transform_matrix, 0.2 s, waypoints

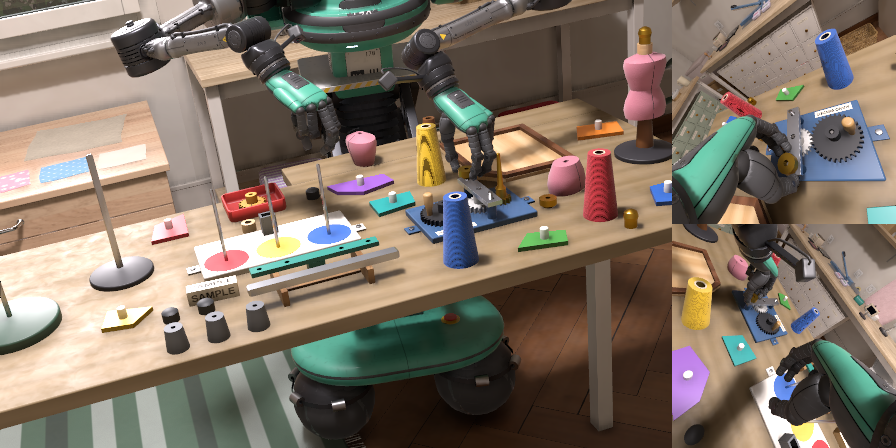R 517 -135 140, 0 0 -100, 71 71 0, 30, tips 15 24 125, 24 69 125, 6 69 126, -10 40 66, -22 39 60. L 571 113 69, 0 -2 -100, -83 -56 1, 32, tips 15 -23 124, 23 -70 125, 6 -70 125, -10 -40 66, -21 -38 59. Camera 2001 -187 671, -91 4 -42, 11 98 -14
right matrix: -0.707 0.707 -0.003 0.517 0.707 0.707 -0.004 -0.135 0.000 -0.005 -1.000 0.140; gripper: 0.030; thumb: 0.015 0.024 0.125; index: 0.024 0.069 0.125; middle: 0.006 0.069 0.126; ring: -0.010 0.040 0.066; little: -0.022 0.039 0.060
left matrix: 0.556 -0.831 0.004 0.571 -0.831 -0.556 -0.023 0.113 0.022 0.009 -1.000 0.069; gripper: 0.032; thumb: 0.015 -0.023 0.124; index: 0.023 -0.070 0.125; middle: 0.006 -0.070 0.125; ring: -0.010 -0.040 0.066; little: -0.021 -0.038 0.059

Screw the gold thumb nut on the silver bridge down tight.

right matrix: -0.707 0.707 -0.003 0.517 0.707 0.707 -0.003 -0.135 0.001 -0.004 -1.000 0.140; thumb: 0.015 0.024 0.124; little: -0.021 0.039 0.060
left matrix: 0.893 -0.450 0.000 0.572 -0.450 -0.893 -0.016 0.113 0.007 0.014 -1.000 0.068; little: -0.020 -0.038 0.059
